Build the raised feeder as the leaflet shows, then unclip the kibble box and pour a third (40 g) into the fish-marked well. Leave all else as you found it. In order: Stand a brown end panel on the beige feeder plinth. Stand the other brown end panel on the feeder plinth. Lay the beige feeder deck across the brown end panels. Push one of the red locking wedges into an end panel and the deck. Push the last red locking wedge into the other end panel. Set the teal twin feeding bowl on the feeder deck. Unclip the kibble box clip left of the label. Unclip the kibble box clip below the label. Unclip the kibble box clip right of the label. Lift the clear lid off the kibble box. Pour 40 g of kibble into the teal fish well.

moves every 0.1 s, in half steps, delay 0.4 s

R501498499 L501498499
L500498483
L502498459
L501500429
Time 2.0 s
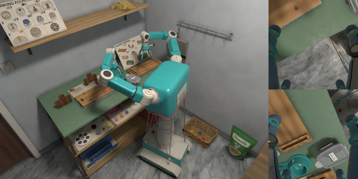C540 R513731654500600500445500417126t500427623i572500623m500572623r428500623e578697679 L440731581499600500554501584126t500573623i573500623m500427623r427500623e437689510

L500502405
L500502394
L500502391
L500502391
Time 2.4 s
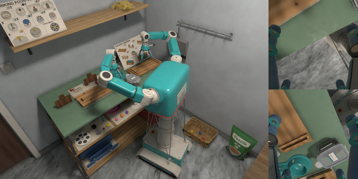C540 R513732654500600499445500417126t500427623i572500623m500572623r428500623e578697679 L440731575499600500554501584126t500573623i573500623m500427623r427500623e436689506

L499504392
L500502408e520504408
L501500432e521500432
L502498462
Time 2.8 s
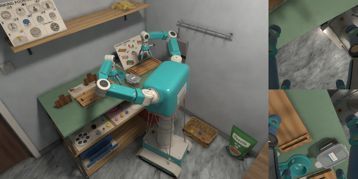C540 R513732654500600499445500417126t500427623i572500623m500572623r428500623e578697679 L439732552499600500554500584126t500573623i573500623m500427623r427500623e433690484

hold
L500498497
hold
hold
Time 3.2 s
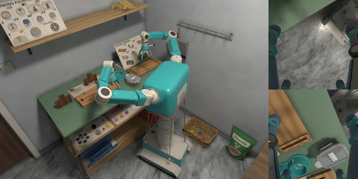C540 R513732654500600499445500417126t500427623i572500623m500572623r428500623e578697679 L439733535499600500554500584126t500573623i573500623m500427623r427500623e437691465

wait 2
L503494500
hold
L501496499
hold
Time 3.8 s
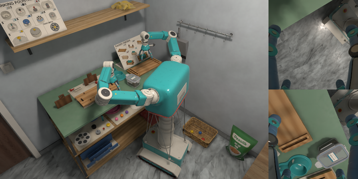C540 R513732654500600500445500417126t500427623i572500623m500572623r428500623e578697679 L439733534500600500554501584126t500573623i573500623m500427623r427500623e438691463

hold
B499500500
B491500500
B477500500
B463500500
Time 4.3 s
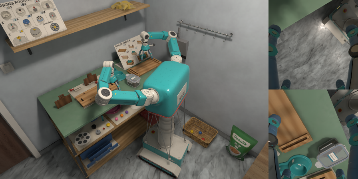C540 R513732654500600500445500417126t500427623i572500623m500572623r428500623e578697679 L439733534500600500554501584126t500573623i573500623m500427623r427500623e438691463

B452500500
B446500500
B444500501
R500498500 B447500501
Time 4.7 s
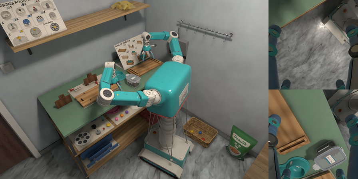C540 R518732650501600499445500417126t500427623i572500623m500572623r428500623e582697676 L445733530500600499554501584126t500573623i573500623m500427623r427500623e442691460

B454500501
B465500501
B480500501
B493500503
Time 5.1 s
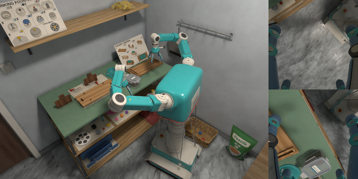C540 R538732637500600500445500417126t500427623i572500623m500572623r428500623e601697664 L465733517500600500554501584126t500573623i573500623m500427623r427500623e461691448

B501500509
B506500518
B509501527
B511502535
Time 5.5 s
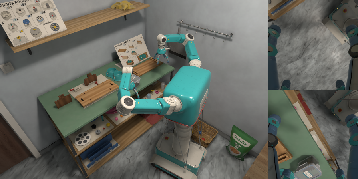C540 R549731630500600500445500417126t500427623i572500623m500572623r428500623e613697656 L475733510499600500554501584126t500573623i573500623m500427623r427500623e473691440

R497498500 B514503542
L499498499 B517504548
R499498499 B520505552
L501498499 B521507553
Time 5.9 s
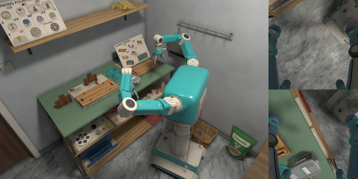C540 R540731630500600500450500413126t500427623i572500623m500572623r428500623e605697658 L474733505499600500549501587126t500573623i573500623m500427623r427500623e476691436

R499498499 B523509552
B524511552
B526513555
B527515558
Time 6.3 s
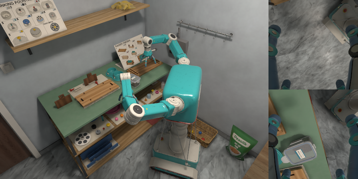C540 R513731624500600500467500406126t500427623i572500623m500572623r428500623e575697663 L472733489500600500532501595126t500573623i573500623m500427623r427500623e486691422

B528517560
L500498497 B528519560
B528521559
R500498497 B527523557
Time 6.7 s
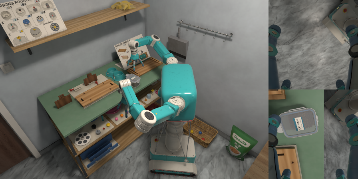C540 R483731611500600500489500401126t500427623i572500623m500572623r428500623e534697663 L472733471500600499510501599126t500573623i573500623m500427623r427500623e501691408

B526526553
B524528549
B522530545
B520532539
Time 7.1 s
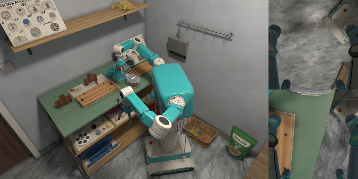C540 R452731590501600500513500401126t500427623i572500623m500572623r428500623e490697653 L476733451500600499486501599126t500573623i573500623m500427623r427500623e519691397

L500498500 B518534532
B515536526
R501498501 B511537518
B508539509
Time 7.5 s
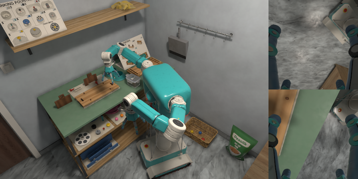C540 R430731566501600500533500406126t500427623i572500623m500572623r428500623e453697635 L482733435500600499466501594126t500573623i573500623m500427623r427500623e536691392

L503496503 B506540500
R503496503 B502541491
hold
L504496504
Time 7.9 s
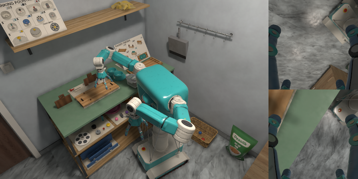C540 R418732549501600500545500411126t500427623i572500623m500572623r428500623e430697619 L487733426500600500453500588126t500573623i573500623m500427623r427500623e548691390

hold
hold
hold
hold
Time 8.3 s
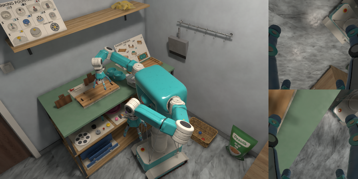C540 R417731549501600500544500410126t500427623i572500623m500572623r428500623e427697617 L484733426500600499454501589126t500573623i573500623m500427623r427500623e546691389

hold
hold
hold
hold
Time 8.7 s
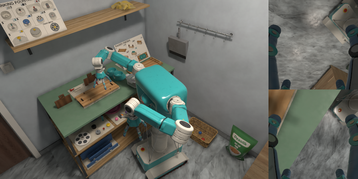C540 R417731549501600500544500410126t500427623i572500623m500572623r428500623e428697618 L484733426500600499454501589126t500573623i573500623m500427623r427500623e545691389

R494500517500506500500t500501501i498500501m500498501r502500501 B500500500
R482504534500514500500t500507502i490500503m500490503r510500503
R468510553500522500500t500504501i496500502m500496502r504500502
R466510560500526500500t500511503i483500504m500483504r517500504 L508496500
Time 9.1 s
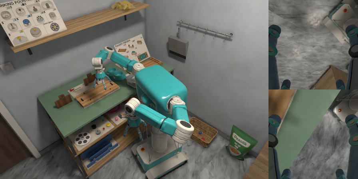C540 R417731549501600500545500411126t500427623i572500623m500572623r428500623e428697618 L485733425500600499454501589126t500573623i573500623m500427623r427500623e546691389

R469508566499528501500t500499498i502500498m500502498r498500498
R462512570500530500500t500500498i503500497m500502497r498500497 L500498500
R459512570500530500500t500499497i506500496m500506496r494500496
R463510569501530501500t500503499i500500498m500500498r500500498
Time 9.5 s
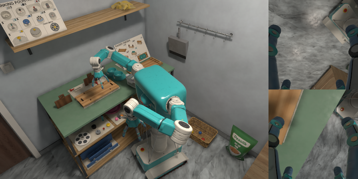C540 R411733557501600500533500406121t500432625i567500625m500567625r433500625e430698623 L484733425500600500454501589126t500573623i573500623m500427623r427500623e545691388

R466510572501530501500t500505500i497500499m500497499r503500499 L501496504
R465512570500528500500t500506500i496500500m500496500r504500500 L500496503
R462512567500528500500i495500500m500495500r505500500
R462512567501530501500t500502500i495500500m500495500r505500500
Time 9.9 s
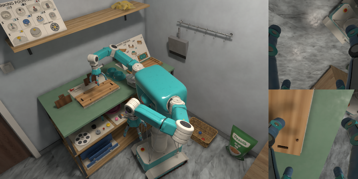C540 R403736572501600500512499401118t500435623i566500624m500566624r434500624e437700633 L485733425500600499454501589126t500573623i573500623m500427623r427500623e546691389

R463512569501530501500t500501500i495500500m500495500r505500500 L503498500
R463510569500528500500t500505500i495500500m500495500r505500500
R463510569500528500500i495500500m500495500r505500500
R463512569500530500500t500506500i495500500m500495500r505500500
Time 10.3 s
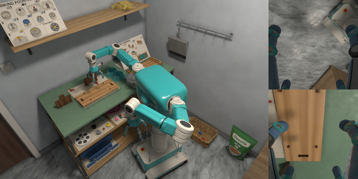C540 R395739587501600500490500401106t500441623i561500623m500561623r439500623e443700639 L485733425500600499454501589126t500573623i573500623m500427623r427500623e546691389

R463512569501530501500t500501500i495500500m500495500r505500500
R462512567501528501500t500505500i495500500m500495500r505500500
R462510567499528501500t500507500i495500500m500495500r505500500
R462512567499530501500t500506500i495500500m500495500r505500500
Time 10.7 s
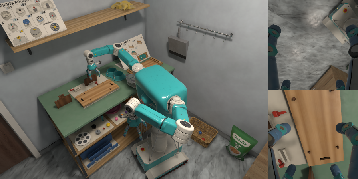C540 R387742602501600500468500405096t500445623i555500623m500555623r445500623e446701642 L485733425500600499454501589126t500573623i573500623m500427623r427500623e546691389

R463512569501530501500t500506500i495500500m500495500r505500500
R463512569501528501500i495500500m500495500r505500500
R462510567500528500500t500505500i495500500m500495500r505500500
R463510566500528500500t500504500i495500500m500495500r505500500e475506480
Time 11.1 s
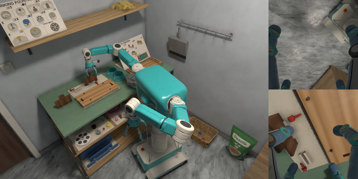C540 R379745617500600499448499415084t500452623i550500623m500549623r451500623e446702642 L485733425500600499454501589126t500573623i573500623m500427623r427500623e546691389

R471508553501522501500t500504500i495500500m500495500r505500500
R481502535501516501500t500508499i488500499m500488499r512500499
R491502520t500501500i498500500m500498500r502500500
hold
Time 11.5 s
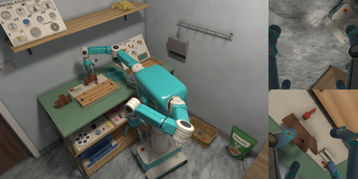C540 R370749632500600499431500428073t500457623i544500623m500544623r456500623e442705640 L485733425500600499454501589126t500573623i573500623m500427623r427500623e546691389

hold
Rt500499500
hold
hold
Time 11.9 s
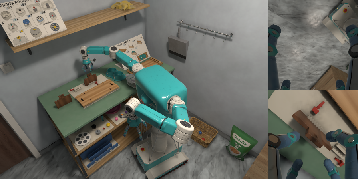C540 R367750639500600500424500435061t500462623i537500623m500537623r463500623e438706637 L485733425500600499454501589126t500573623i573500623m500427623r427500623e546691389

R503496500
R503494500
hold
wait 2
R497512500t500501500i499500500m500499500r501500500
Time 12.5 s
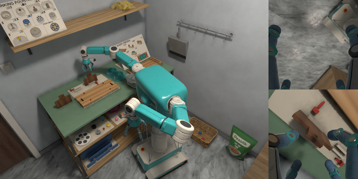C540 R367750639500600500424500435066t500460623i540500623m500539623r461500623e439706637 L485733425500600499454501589126t500573623i573500623m500427623r427500623e546691389

R494528500
R492544500t500505499i493500499m500493499r507500499
R490552498t500503500i497500500m500497500r503500500
R493548498t500506499i491500499m500492499r508500499
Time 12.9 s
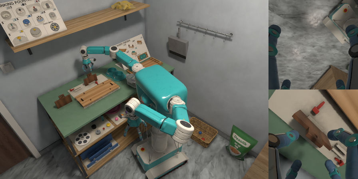C540 R367750639500600500424500435066t500460623i540500623m500539623r461500623e439706637 L485733425500600499454501589126t500573623i573500623m500427623r427500623e546691389

R499540501t500499500i500500501m500500501r500500501
R501530501t500500501
R503518500t500499501
R501508499
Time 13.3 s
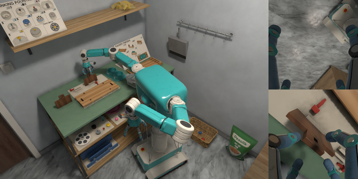C540 R365760638500600500424500435058t500464623i536500623m500535623r465500623e437709636 L485733425500600499454501589126t500573623i573500623m500427623r427500623e546691389

hold
hold
hold
Rt500509500i491500500m500491500r509500500
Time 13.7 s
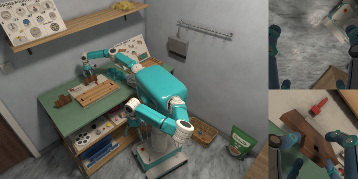C540 R365766638500600500424500435057t500464623i535500624m500535624r465500624e437711637 L485733425500600499454501589126t500573623i573500623m500427623r427500623e546691389

Rt500512500i487500500m500487500r513500500
Ri490500500m500490500r510500500
Rt500508496i488500495m500487495r512500495
Rt500519490i476500486m500471484r524500486
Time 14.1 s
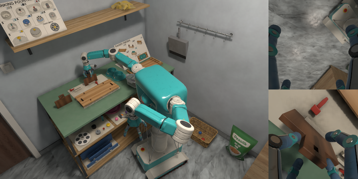C540 R364766638500600500424500435057t500465623i535500624m500535624r465500624e437711637 L485733425500600499454501589126t500573623i573500623m500427623r427500623e546691389

Rt500527485i469500479m500461475r531500479
Rt500528484m500462475
Rt500529484i484500490m500462476r516500490
R501496501m500462475
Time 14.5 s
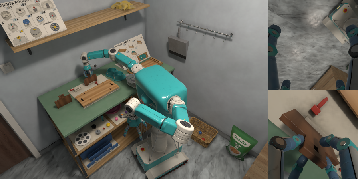C540 R364766638500600500424500435045t500471624i521500621m500529624r479500621e437711637 L485733425500600499454501589126t500573623i573500623m500427623r427500623e546691389

hold
Ri484500489m500461475r516500489
R501488501
R501472501
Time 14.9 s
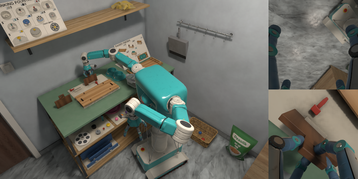C540 R364767638500600500424500435043t500471622i510500616m500528623r491500615e437711637 L485733425500600499454501589126t500573623i573500623m500427623r427500623e546691389

R503454497500492500500
R506440494500476500500
R507444493500456500500
R509458489500438500500
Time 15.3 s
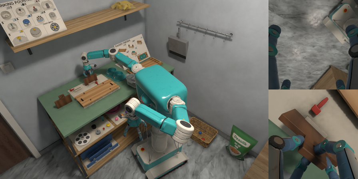C540 R364765639500600500424500435043t500471622i510500616m500528623r491500616e437711637 L485733425500600499454501589126t500573623i573500623m500427623r427500623e546691389

R510470485500428500500
R513476485500426500500
R514480483500424500500
R513480482500424500500
